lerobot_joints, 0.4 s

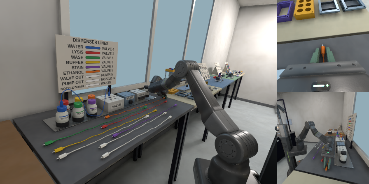R joints 50 59 55 -51 59 -86, 388 -678 18, -34 -62 -71, -87 49 0, 24. Torso joints 331. Base. Camera 370 615 410, 19 -94 -28, -97 -22 9
{"j1.pos": 49.6, "j2.pos": 59.1, "j3.pos": 55.2, "j4.pos": -50.8, "j5.pos": 58.8, "j6.pos": -85.5, "grip.pos": 21, "t1.pos": 331.2, "forward.pos": 0.0, "left.pos": 0.0, "turn_left.pos": 0.0}

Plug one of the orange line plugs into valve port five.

{"j1.pos": 49.6, "j2.pos": 59.2, "j3.pos": 55.0, "j4.pos": -50.7, "j5.pos": 58.9, "j6.pos": -85.6, "grip.pos": 0, "t1.pos": 331.2, "forward.pos": 0.0, "left.pos": -0.1, "turn_left.pos": 0.0}
